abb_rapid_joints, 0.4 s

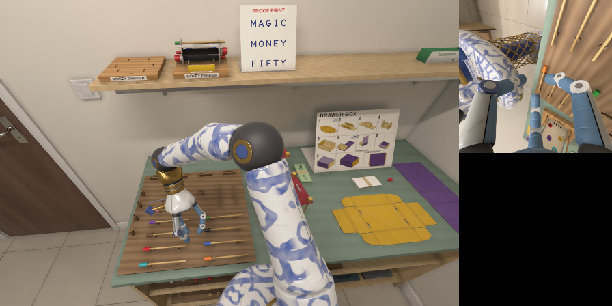R joints -17 42 34 94 -9 82 68, 311 265 947, -50 -25 -83, 85 -30 -43, 37, tips 0 -26 146, 23 13 147, -23 14 147. Torso joints 534. Base. Head -2 43. Camera 23 149 1564, 73 -2 -68, -3 -100 0
MoveAbsJ [-16.8,41.9,34.3,94.2,-8.9,82.1,67.8], vmax, fine, tool0;
g_MoveTo 36.8;
Set_thumb [0.0,-26.1,146.5];
Set_index [23.0,13.3,146.8];
Set_middle [-22.9,13.6,147.0];
Set_torso [534.5];
Set_base [0.0,0.0,0.0];
Set_head [-1.6,43.2];

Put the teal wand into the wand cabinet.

MoveAbsJ [-37.1,49.0,26.9,82.0,-9.7,82.5,97.6], vmax, fine, tool0;
g_MoveTo 37.2;
Set_thumb [0.0,-26.2,146.5];
Set_index [23.0,13.4,146.7];
Set_middle [-22.6,13.4,146.9];
Set_base [0.0,0.1,0.0];
Set_head [-1.7,43.1];
